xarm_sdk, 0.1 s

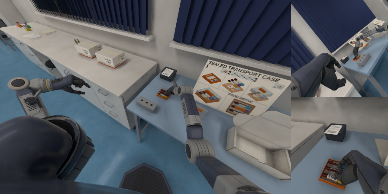R 677 60 30, 5 59 -80, 96 -24 -12, 6, tips 15 31 124, 16 59 125, 6 45 62, -10 43 56, -22 41 51. L 363 491 206, 44 -45 -78, -54 56 -62, 23, tips 15 -20 124, 15 -73 125, 6 -43 74, -10 -41 66, -21 -39 60. Base. Head 20 48. Camera 107 30 596, 62 23 -75, 35 -94 0
right.set_servo_cartesian([677.4, 60.3, 29.6, -171.6, -35.6, 71.4])
right.set_gripper_position(56)
right.move_thumb(14.6, 31.0, 123.7)
right.move_index(16.1, 59.4, 125.0)
right.move_middle(6.4, 45.4, 62.3)
right.move_ring(-9.7, 43.5, 55.7)
right.move_little(-21.8, 41.4, 51.3)
left.set_servo_cartesian([362.9, 491.2, 206.2, -141.4, 0.1, -135.7])
left.set_gripper_position(203)
left.move_thumb(15.1, -20.4, 124.4)
left.move_index(15.1, -73.3, 125.4)
left.move_middle(6.2, -43.4, 74.0)
left.move_ring(-9.7, -40.6, 66.4)
left.move_little(-21.2, -39.1, 59.8)
base.move(0.0, 0.0, 0.0)
head.move(20.2, 48.5)

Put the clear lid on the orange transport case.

right.set_servo_cartesian([677.5, 59.7, 52.3, -171.6, -35.6, 71.3])
right.set_gripper_position(66)
right.move_thumb(14.8, 31.0, 123.6)
right.move_index(15.2, 61.9, 125.0)
right.move_middle(6.4, 43.4, 67.0)
right.move_ring(-9.7, 41.9, 59.7)
right.move_little(-21.9, 40.3, 54.8)
left.set_servo_cartesian([363.0, 491.1, 206.1, -141.4, 0.1, -135.7])
left.set_gripper_position(205)
left.move_thumb(15.2, -20.1, 124.4)
left.move_index(14.6, -73.3, 125.3)
left.move_middle(6.2, -44.1, 74.1)
left.move_ring(-9.7, -40.6, 66.5)
left.move_little(-20.6, -39.1, 59.4)
base.move(-0.1, 0.0, 0.0)
